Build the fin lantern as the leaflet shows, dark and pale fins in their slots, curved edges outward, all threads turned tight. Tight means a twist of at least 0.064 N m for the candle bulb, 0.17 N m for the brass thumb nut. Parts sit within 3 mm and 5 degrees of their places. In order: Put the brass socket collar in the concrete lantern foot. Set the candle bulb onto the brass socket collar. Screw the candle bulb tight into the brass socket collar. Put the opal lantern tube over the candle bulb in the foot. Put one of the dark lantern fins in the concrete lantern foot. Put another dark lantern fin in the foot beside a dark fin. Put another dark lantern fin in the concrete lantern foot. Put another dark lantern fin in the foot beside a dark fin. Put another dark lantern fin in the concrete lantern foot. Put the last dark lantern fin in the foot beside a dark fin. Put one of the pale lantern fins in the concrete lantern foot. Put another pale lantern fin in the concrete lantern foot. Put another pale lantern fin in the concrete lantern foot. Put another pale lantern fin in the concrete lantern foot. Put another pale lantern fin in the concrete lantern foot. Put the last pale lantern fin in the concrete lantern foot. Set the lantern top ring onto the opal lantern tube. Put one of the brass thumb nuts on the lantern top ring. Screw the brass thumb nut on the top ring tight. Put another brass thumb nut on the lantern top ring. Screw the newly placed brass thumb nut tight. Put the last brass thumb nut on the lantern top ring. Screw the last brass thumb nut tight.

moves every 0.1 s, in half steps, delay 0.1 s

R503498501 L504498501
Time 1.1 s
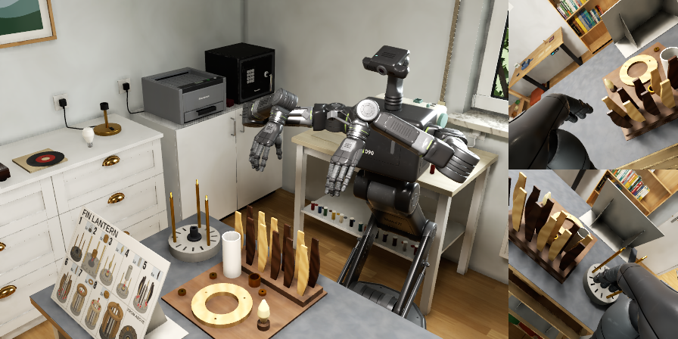C527 R510695658500600500440500420096t515488623i521606624m504606625r487607622l472604602e496682743 L559680589500600500560500580096t515512623i521394624m504394625r487393622l472396602e644663589

R504492501 L504492501
R504478501e501488497 L504478501e506470504
R504460501e503474497 L503460503e511446509
R503448503e506460498 L505446502e512432511
R505442502e504456494 L504442501e508434510
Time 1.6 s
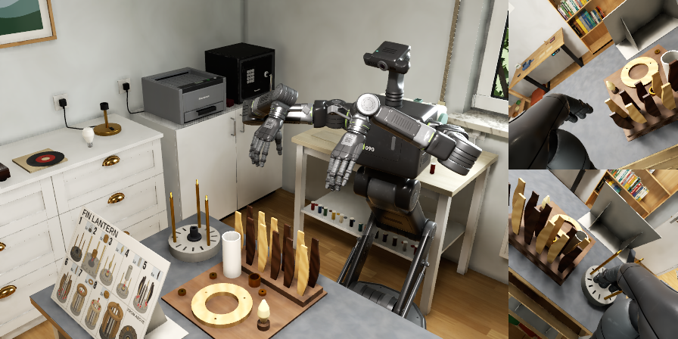C527 R510690658500600500440500420096t515488623i521606624m504606625r487607622l472604602e496679742 L559674589500600500560500580096t515512623i521394624m504394625r487393622l472396602e645658590

R502442499e504454494 L502442499e506436511
R501448497e503456497 L502450499e504444507
R502454499e502456499 L502454499e506448504
R504454499e503456501 L502454499e506448504
R504456501e503458501 L504458499e506448504
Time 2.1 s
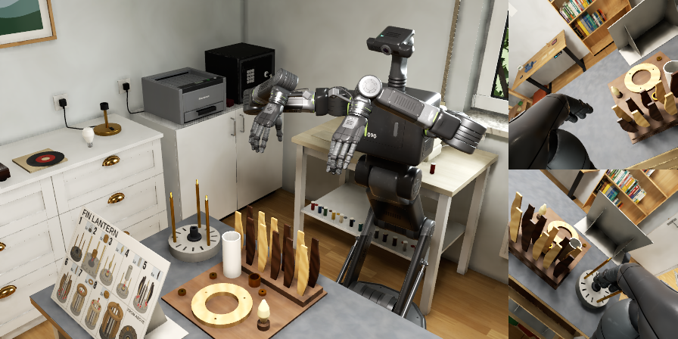C527 R510677658500600500440500420096t515488623i521606624m504606625r487607622l472604602e497668741 L559661589500600500560500580096t515512623i521394624m504394625r487393622l472396602e647642592

R504468501e501466504 L504468501e507456502
R503482501 Le506472500
hold
hold
hold
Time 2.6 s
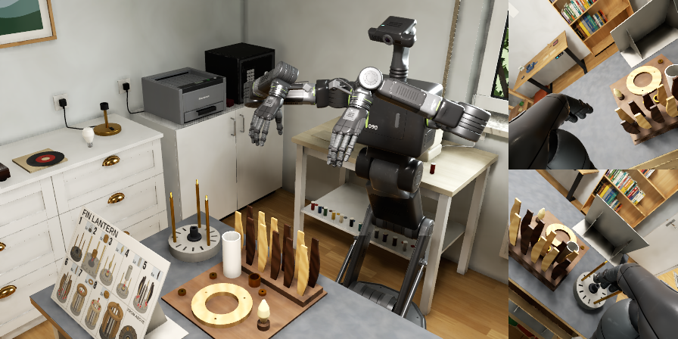C527 R510672658500600500440500420096t515488623i521606624m504606625r487607622l472604602e498661742 L559656589500600500560500580096t515512623i521394624m504394625r487393622l472396602e648633593

hold
R504496501
hold
Ri501500500r500494501l500499500
Ri502500500m501500500r500467498l502482507
Rm502500500r502438474l505451500
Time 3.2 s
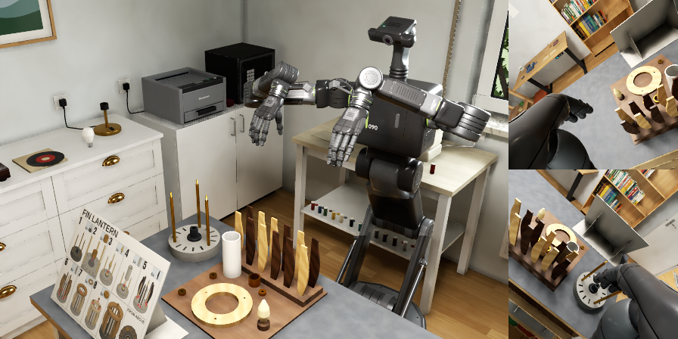C527 R510672658500600500440500420096t515488623i522605624m504606625r487603622l472603603e498661742 L559656589500600500560500580096t515512623i521394624m504394625r487393622l472396602e648633593

Ri502500500m502500500r502444453l507437475
Rr503467451l505454453
Rr502492471l503482460
Rl500499479
Rl501500496
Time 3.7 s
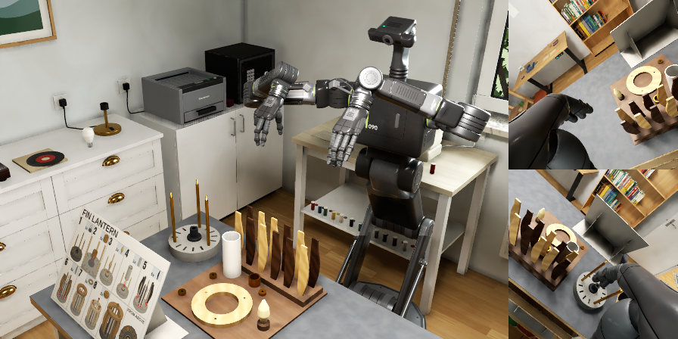C527 R510672658500600500440500420096t515488623i524605624m506606625r490539570l478538563e498661742 L559656589500600500560500580096t515512623i521394624m504394625r487393622l472396602e648633593

Rr500501496l501501496 L498502511503506501500
L486514534507516502500
Rr500500498l500500499 L474528566514528504500
Rr500500499l500500499 L466540596520540508500
L462544623527552510500
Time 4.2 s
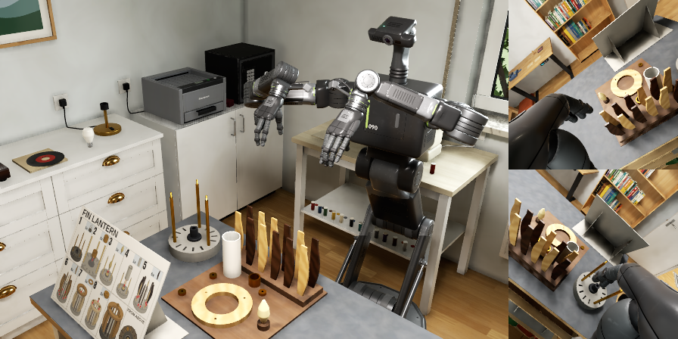C527 R510672658500600500440500420096t515488623i524605624m506606625r490540567l479539560e498661742 L555660598499600507571496571096t515512623i521394624m504394625r487393622l472396602e647635593

Rl500501500 L465542643532560514500
L473532655536560519500
L486518655539558522500
L499502651541556526500
L510488640541554528500
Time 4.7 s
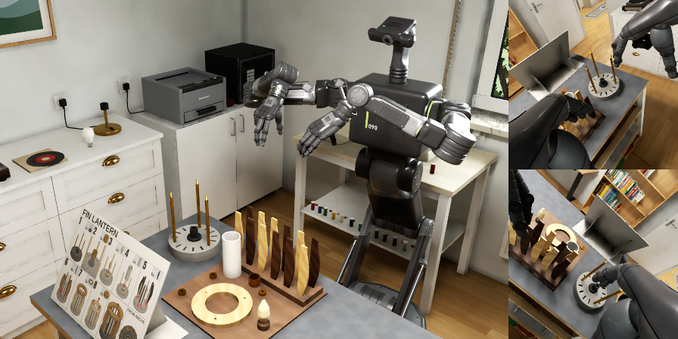C527 R510672658500600500440500420096t515488623i524605624m506606625r490540566l479539560e498661742 L547669636495593537597495525096t515512623i521394624m504394625r487393622l472396602e640650592

L520474633543550532500
L528460619545544533500
L536448606546540535500
L545438593547536537500
L551428575549532538500
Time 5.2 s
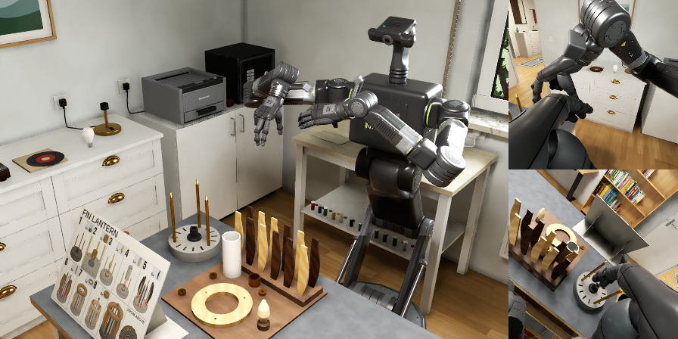C527 R510672658500600500440500420096t515488623i524605624m506606625r490540566l479539560e498661742 L554657670493568573596525486096t515512623i521394624m504394625r487393622l472396602e637673594

L556422559549528538500
L560418541550522540500
L565416524552518539500
L568416506552514539500
L569420491553508537500
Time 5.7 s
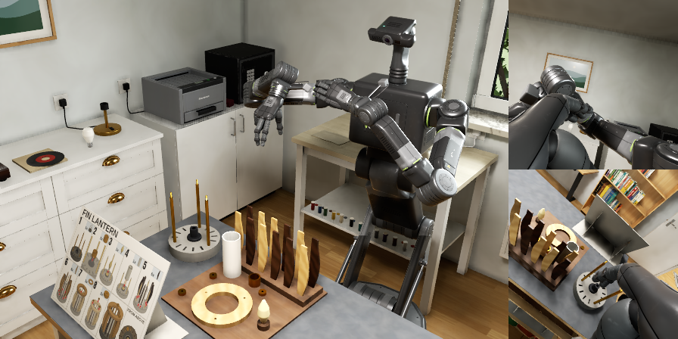C527 R510672658500600500440500420096t515488623i524605624m506606625r490540566l479539560e498661742 L567638681492533594580559487096t515512623i521394624m504394625r487393622l472396602e637690600

L572424475553504537500
L575428459553500537500
L575434447553496537500
L577444435554492534500
L573454430553490530500
